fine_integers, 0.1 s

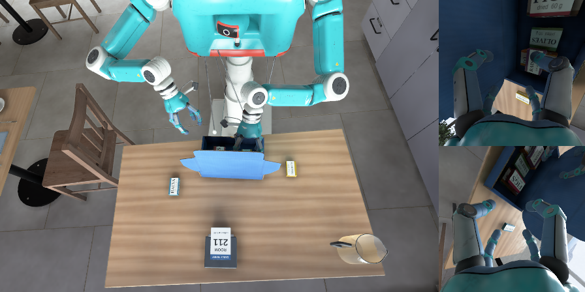R 444 -150 174, 41 39 -82, 91 -13 40, 67, tips 0 -42 123, 38 0 123, 0 38 123, -38 0 123. L 517 59 120, 55 -6 -83, -60 -72 -35, 80, tips 0 47 123, 47 0 123, 0 -47 123, -48 0 123. Base. Camera 860 60 918, -41 -12 -90, -9 99 -9
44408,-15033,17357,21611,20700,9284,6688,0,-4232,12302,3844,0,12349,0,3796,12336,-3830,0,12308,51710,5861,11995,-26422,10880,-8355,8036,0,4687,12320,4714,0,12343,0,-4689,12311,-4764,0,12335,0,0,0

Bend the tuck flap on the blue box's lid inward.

46010,-13277,16117,22687,18754,9153,5063,0,-3132,12302,2744,0,12349,0,3096,12336,-2730,0,12308,51196,6220,13956,-27678,11219,-9289,6092,0,3787,12320,3514,0,12343,0,-3490,12311,-3564,0,12335,7,0,0
